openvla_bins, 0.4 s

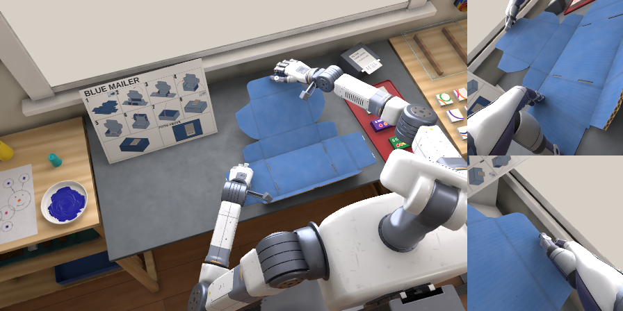R 199 -274 1539, -22 25 94, -70 -72 3, 0, tips 64 96 79, 23 81 105, 5 84 111, -13 78 106, -32 69 91. L 42 110 1442, 0 43 90, -22 88 -42, 96, tips 15 13 123, 21 -104 125, 4 -106 125, -13 -107 122, -28 -104 102. Base. Camera 1349, 0 -46 -89

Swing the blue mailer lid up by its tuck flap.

134 132 91 132 125 130 0 128 128 128 128 127 128 128 128 128 128 128 128 128 128 128 128 128 128 128 128 128 255 129 128 129 128 128 128 128 128 128 128 128 128 128 128 128 128 128 128
